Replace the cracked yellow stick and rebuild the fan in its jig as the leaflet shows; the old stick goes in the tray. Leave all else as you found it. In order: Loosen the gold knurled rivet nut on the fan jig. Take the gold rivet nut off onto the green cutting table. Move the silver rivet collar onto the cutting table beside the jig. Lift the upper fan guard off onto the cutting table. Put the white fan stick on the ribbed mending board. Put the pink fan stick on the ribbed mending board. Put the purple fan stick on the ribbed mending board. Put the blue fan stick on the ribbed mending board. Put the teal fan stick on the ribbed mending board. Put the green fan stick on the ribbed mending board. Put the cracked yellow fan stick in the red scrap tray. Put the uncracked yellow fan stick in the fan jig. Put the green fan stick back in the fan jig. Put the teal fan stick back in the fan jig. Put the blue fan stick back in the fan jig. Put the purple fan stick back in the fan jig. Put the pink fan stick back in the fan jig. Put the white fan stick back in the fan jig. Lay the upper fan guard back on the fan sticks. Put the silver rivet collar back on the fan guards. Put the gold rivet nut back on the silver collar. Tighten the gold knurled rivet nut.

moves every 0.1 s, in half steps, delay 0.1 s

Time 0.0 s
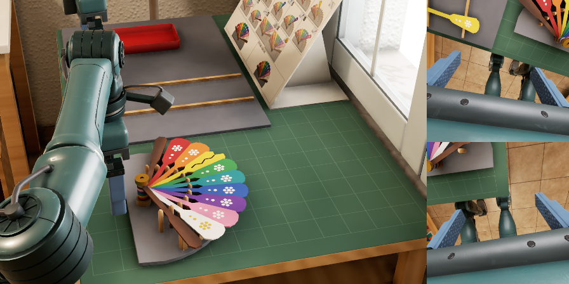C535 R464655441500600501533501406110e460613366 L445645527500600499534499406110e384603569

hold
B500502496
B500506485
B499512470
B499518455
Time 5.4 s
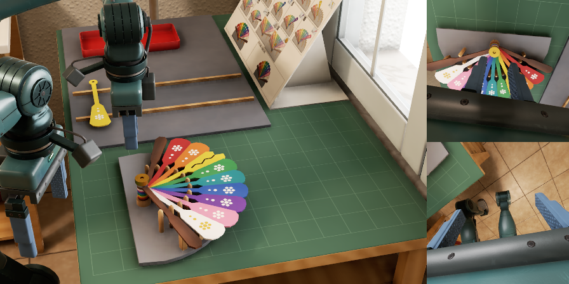C535 R445655420500600501485501401110e406613357 L466665483500600500504500600034e447618555

L511552497
L513568496
L511560497
L508538497
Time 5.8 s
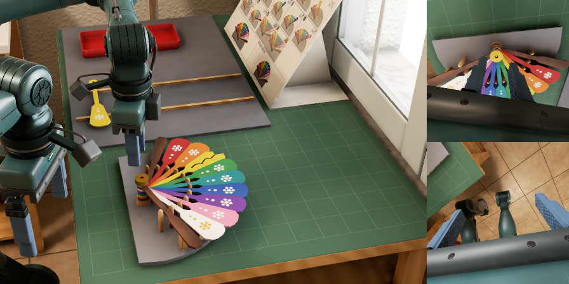C535 R445655420500600501485501401110e406613357 L469677483500600500508500600034e448624555

L504518499
hold
hold
hold
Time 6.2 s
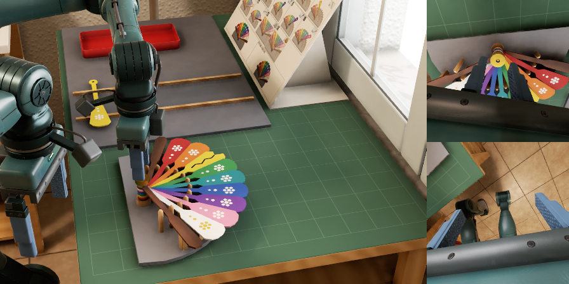C535 R445655420500600501485501401110e406613357 L469680482500600500508500600034e448626554

L500512500e499498504
L500526500
L499530501
L499526501
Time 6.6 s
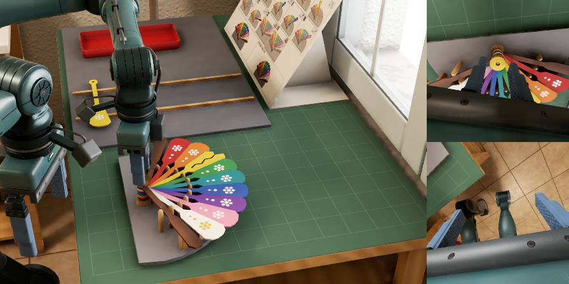C535 R445655420500600501485501401110e406613357 L469684483500600500508500600034e448627555

L500514500
hold
L500500500
L500500500499500501466
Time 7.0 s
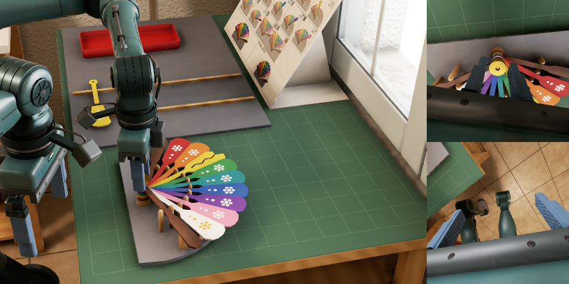C535 R445655420500600501485501401110e406613357 L469686483500600500508500600034e448628555

hold
hold
hold
hold
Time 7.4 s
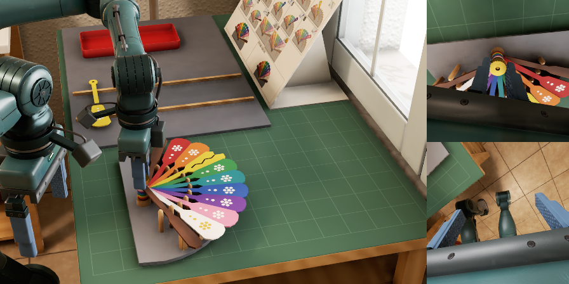C535 R445655420500600501485501401110e406613357 L469686483500600500508500600024e448628555

hold
L500500500500452500500
L500500500500406500500
L500500500500390500500e500496500
L500500500501390499500
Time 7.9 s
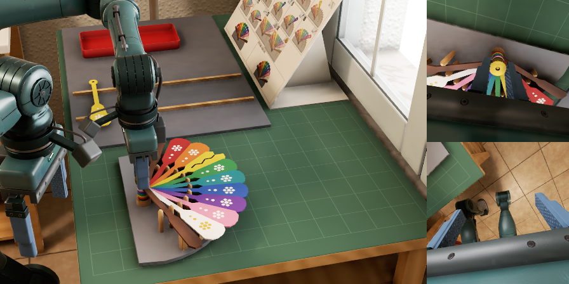C535 R445655420500600501485501401110e406613357 L469686482500600499454500589024e448628555

L500500500501390499500e500494500
L500500500500390500500
L500500503500388500500e499492501
L500500503500388500500
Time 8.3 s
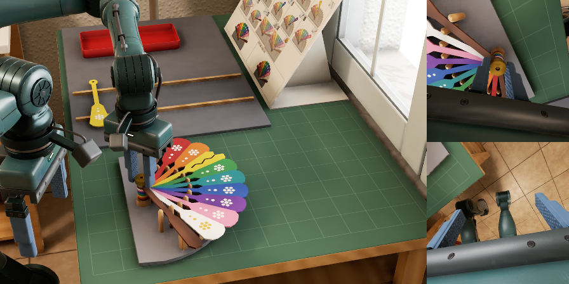C535 R445656420500600501485501401110e406613357 L470686482500600499403500526024e448627555

L499500501500390500500
L499500501501392501500
L499500501501390501500e501494496
L499500501501388501500
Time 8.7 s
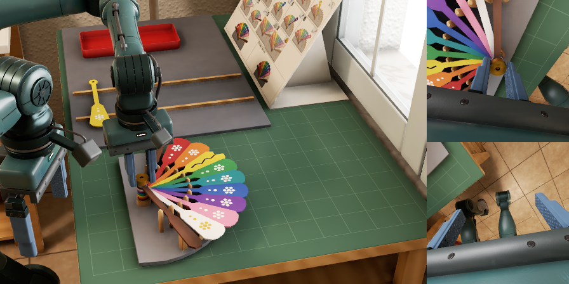C535 R445655420500600501485501401110e406613357 L470686482500600499411500455024e448627555

L499500501500390500500
L499500501500390500500e500498500
L499500501500388500500
L499500501500388500500e500492497
